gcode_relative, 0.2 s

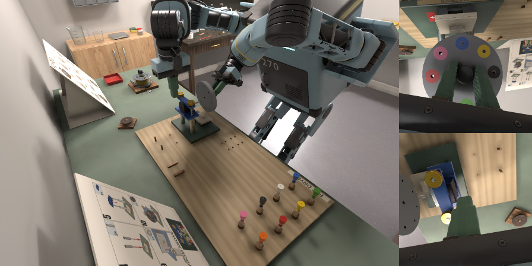R 597 -39 188, 0 0 -100, 100 1 0, 0. L 446 -38 133, 84 15 -52, 3 95 32, 24. Base. Camera 856 522 522, -41 -65 -64, -83 55 -3

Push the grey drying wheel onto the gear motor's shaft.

T1 G91 G1 X0.0 Y0.0 Z0.0 A-0.1 B0.1 C0.1 S0.0
T2 G91 G1 X5.4 Y-1.5 Z-9.6 A-2.7 B-2.0 C0.9 S0.8
